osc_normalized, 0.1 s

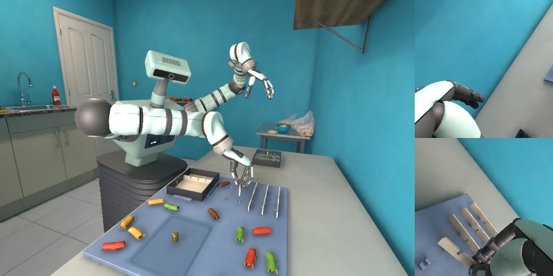R 635 -132 52, 0 0 -100, 94 35 0, 0, tips 12 32 104, 17 43 106, 4 45 105. L 561 160 302, 0 0 -100, -100 0 0, 81, tips 13 10 103, 18 -89 104, 3 -90 105. Camera 868 -657 329, -55 80 -24, 82 57 2

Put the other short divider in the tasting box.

[-0.036, -0.017, 0.018, 0.005, 0.002, 0.108, 1.00, 0.000, 0.000, 0.000, 0.000, 0.000, 0.000, 0.000, 0.000, 0.000, 0.000, 0.000, 0.000, 0.000, 0.000, 0.000, -1.00, 0.000, 0.000, 0.000, 0.000, 0.000, 0.000, 0.000, 0.000, 0.000]
